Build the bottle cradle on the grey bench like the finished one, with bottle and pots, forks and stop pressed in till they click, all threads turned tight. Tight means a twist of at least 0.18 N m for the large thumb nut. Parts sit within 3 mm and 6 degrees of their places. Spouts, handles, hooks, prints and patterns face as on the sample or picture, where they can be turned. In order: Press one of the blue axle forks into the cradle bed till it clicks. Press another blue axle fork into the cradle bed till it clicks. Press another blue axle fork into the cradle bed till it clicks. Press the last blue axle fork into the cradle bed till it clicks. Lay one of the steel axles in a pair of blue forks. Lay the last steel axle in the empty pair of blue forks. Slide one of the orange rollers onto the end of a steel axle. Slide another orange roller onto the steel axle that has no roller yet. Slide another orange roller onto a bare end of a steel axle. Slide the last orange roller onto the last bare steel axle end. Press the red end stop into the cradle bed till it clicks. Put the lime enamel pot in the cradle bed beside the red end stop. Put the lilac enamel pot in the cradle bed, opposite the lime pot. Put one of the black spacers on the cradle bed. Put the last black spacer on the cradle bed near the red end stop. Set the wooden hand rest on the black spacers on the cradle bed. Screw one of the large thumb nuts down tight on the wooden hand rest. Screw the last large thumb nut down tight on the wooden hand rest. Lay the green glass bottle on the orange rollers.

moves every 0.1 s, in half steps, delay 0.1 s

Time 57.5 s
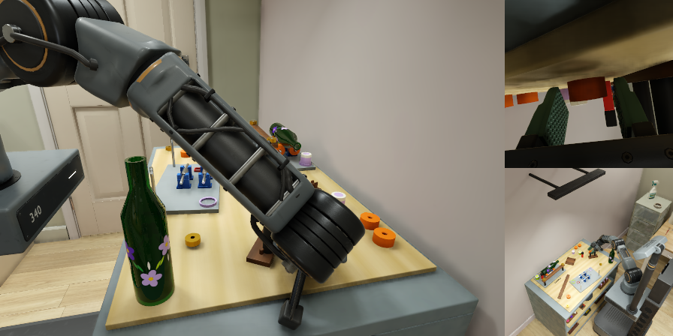C522 R520575348514562577401501517050e446499332

hold
hold
hold
hold
R500498500
R500486500496500500500
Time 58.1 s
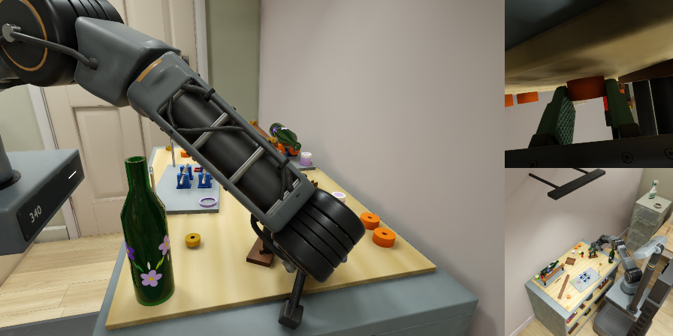C522 R520575348514562577401501517035e446499332

R500472500488498501500
R500462500480496501500
R498456502472496500500
R494450504466496500500
R488446509464496502500
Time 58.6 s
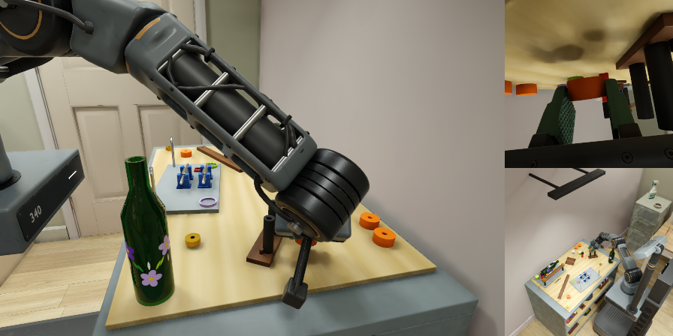C522 R520568348512571569401503515035e445490335

R481448513462494502500
R473452518462494502500
R461458524462494500500
R454466529462496500500
R444474535462496502500
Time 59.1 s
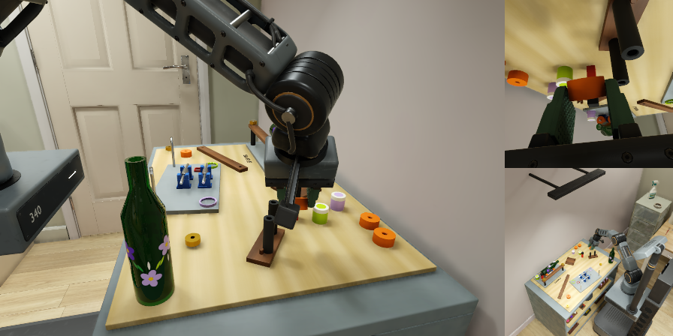C522 R514555352509590542401506509035e437471345

R438484540462496502500
R432496546462494502500
R431502550462494502500
R429512552462496502500
R429520554462496502500
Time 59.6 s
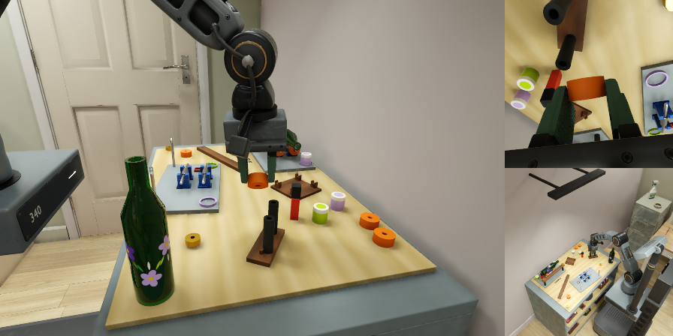C522 R498552363507599509400507503035e425456358

R431526554462496502500
R435530556462496502500
R441534555462496502500
R447534553464496502500
R455536551464496502500
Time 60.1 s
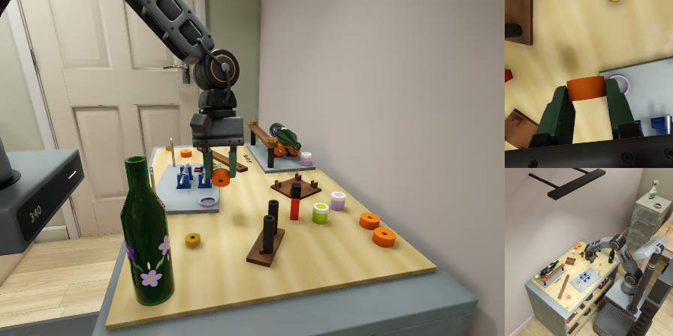C522 R481559378505597475400505497035e420453372

R461536548464496502500
R469536546464496500500
R474530542466496500500
R482524531474496501500
R489518521482498501500
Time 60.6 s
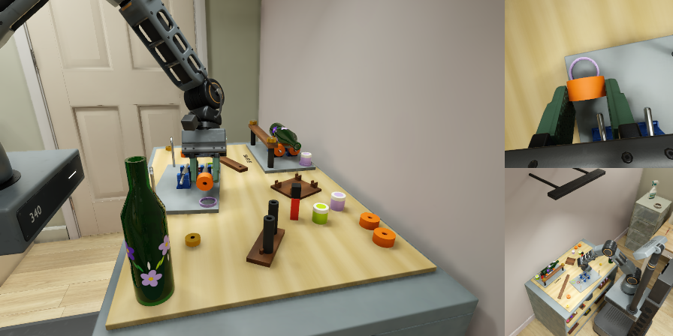C522 R471568390506584446400502492035e422462388

R495510510490498501500
hold
hold
hold
R500502502
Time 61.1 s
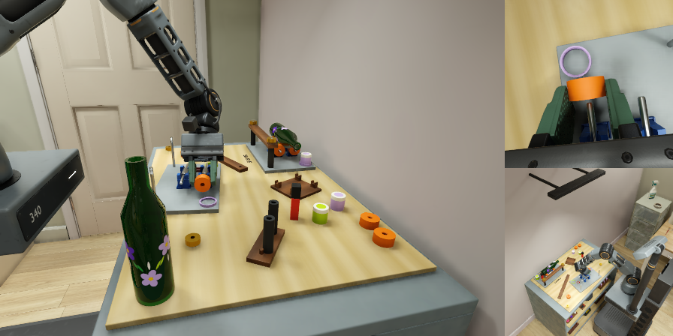C522 R470570393506579439400501491035e423466393

R500506504
R500510504
R500508506
R499502510
R499500512
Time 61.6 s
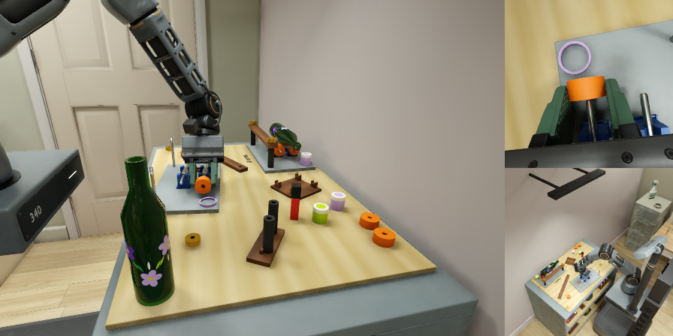C522 R470572394506579439400501491035e424467394

R499500512
R499500512
R499500512
R499500512
R499500512
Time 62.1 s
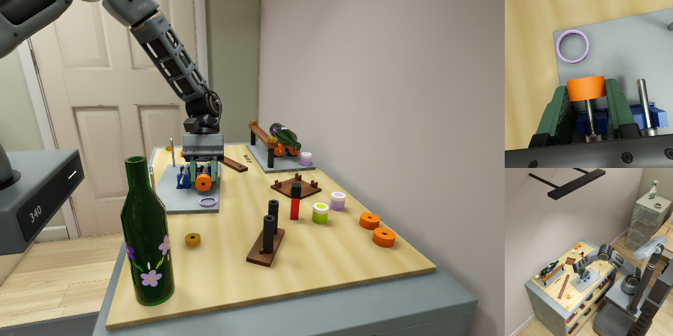C522 R470572398506579439400501491035e423468395

R499498512
R499500510
R499500510
R499500512
R499500512
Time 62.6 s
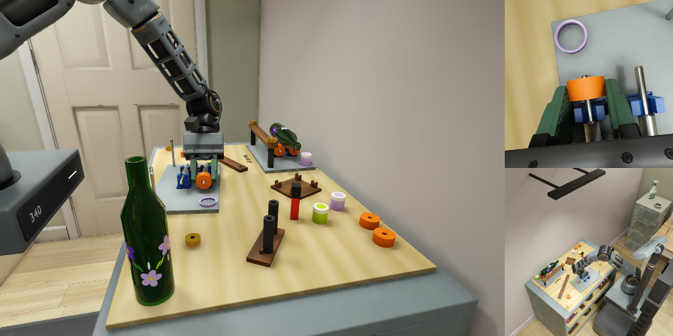C522 R469572401506579439400501491035e423469397

hold
hold
R500500500500500500510
R500500500500500500504
hold
hold
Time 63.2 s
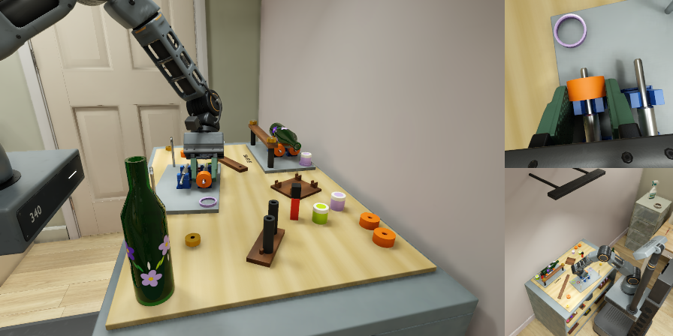C522 R469572402506579439400501491036e423469397

hold
R500488506
R499470514
R501456522504502498500
R503452524514508493505
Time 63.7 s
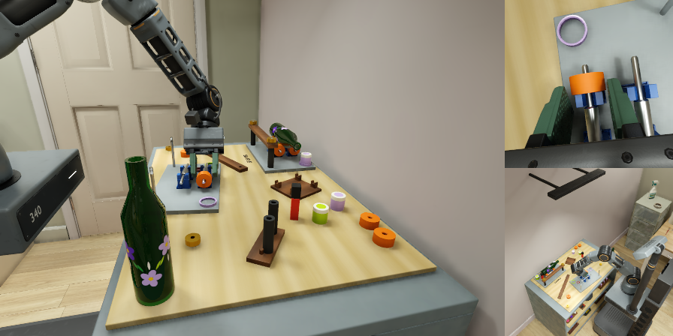C522 R469568404506579439400501491039e422468397

R511452519522512491500
R521452515529514488500
R533456508533516486500
R542460502533516484500
R552466493533516484500
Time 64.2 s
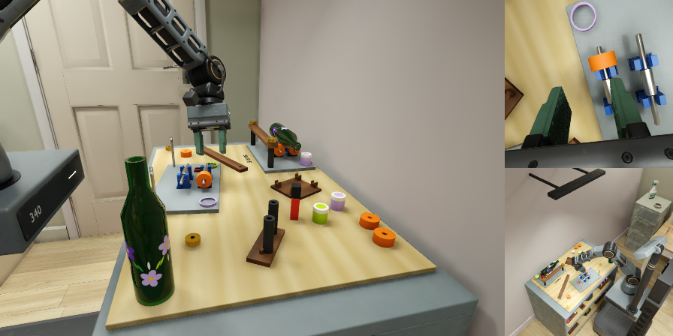C522 R474556408509590458401512504044e417459391

R557472487533516484500
R565478480535516484500
R569484476533516484500
R574490470535516484500
R576496466533516486500
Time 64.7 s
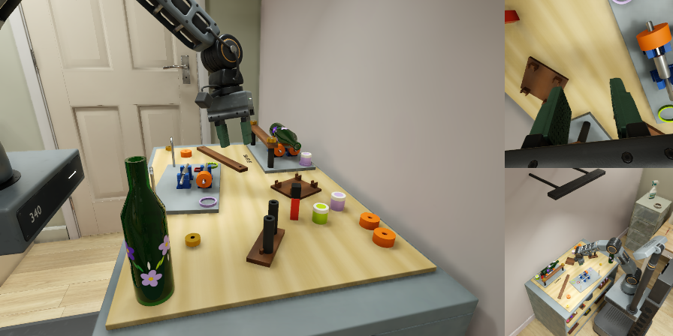C522 R490550403519597485405522523044e418455381

R582500459533516486500
R584504457533516484500
R583508453535516484500
R581512451535516484500
R583516449533518484500
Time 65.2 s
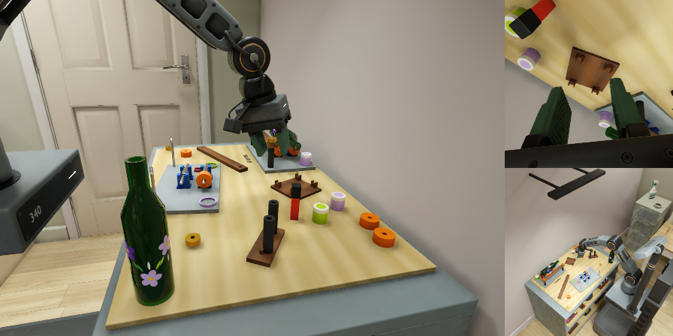C522 R512551392531594511413524544044e426458371

R583518447533518484500
R581522445533516484500
R579524443533516484500
R579526443533516484500
R579528441535516484500
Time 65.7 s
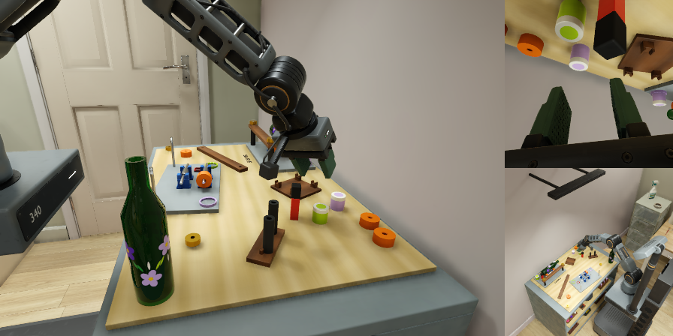C522 R533556377547582531425519563044e437469360

R575530442535516484500
R573532442535516484500
R567530444533516486500
R563532446531514486500
R552526455527512486500
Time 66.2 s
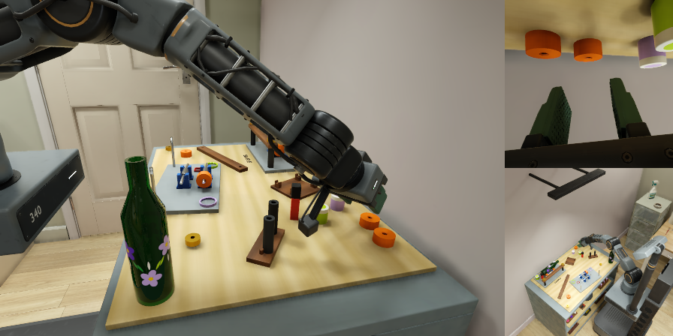C522 R552563361563563545437507577044e447488349

R538522466521510489500
R523512481514506493500
R510506493
hold
hold
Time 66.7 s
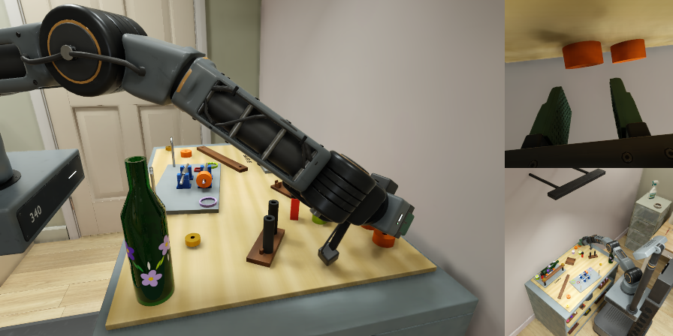C522 R559567354569553549442501581044e450503344

hold
hold
R500500502
hold
R500500502
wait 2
R500502500
R500514500
R500528500
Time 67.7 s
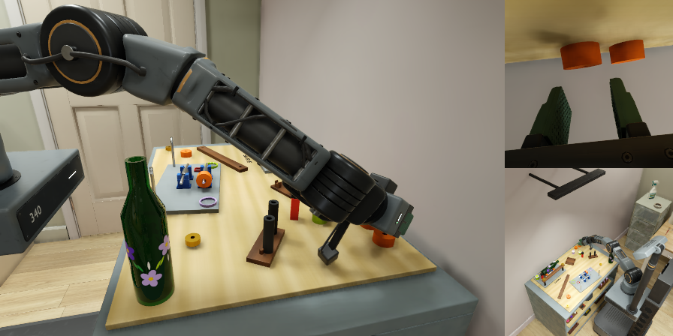C522 R559567355569553549442501581044e450503344

R500536500
R500534500
R500522500
hold
hold
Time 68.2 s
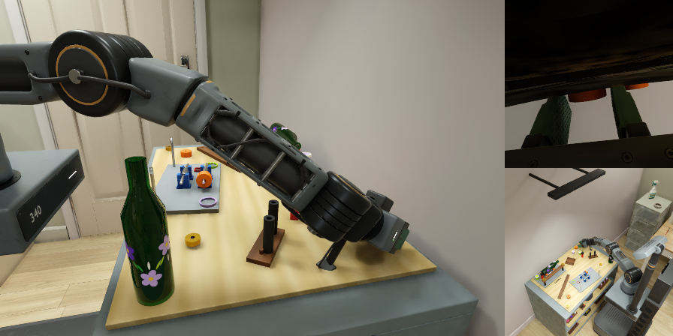C522 R559575355569553549442501581044e450509344

R500500500500500500487
hold
hold
hold
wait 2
R500496500
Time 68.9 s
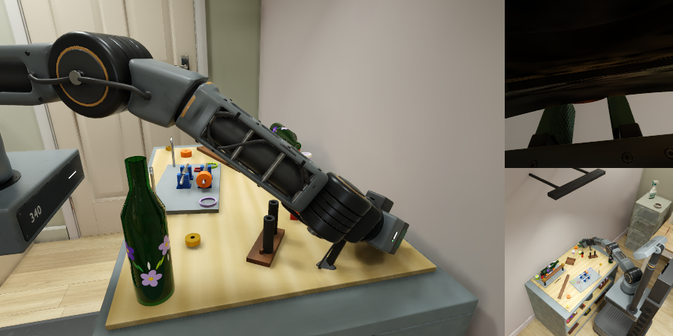C522 R559575355569553549442501581035e450509344

R498486500496498502495
R496472500490494505500
R490460503482490507500
R480456503477486511500
R468454504471484514500
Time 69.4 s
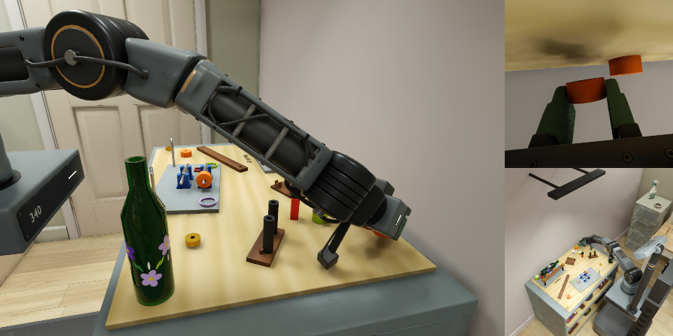C522 R557568355565560547438506578035e450504344

R458456502469482516500
R446458505469482516500
R436462508467480516500
R426468510467480516500
R418472511467482516500
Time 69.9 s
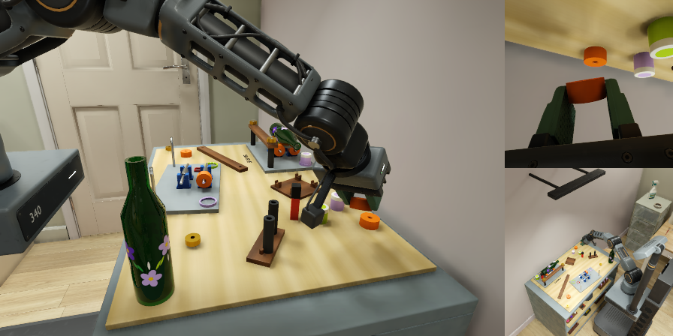C522 R544558356549579537425517564035e445485348

R410476511467482516500
R405482513467480516500
R401488518467480516500
R395492520467482516500
R391496522467482516500
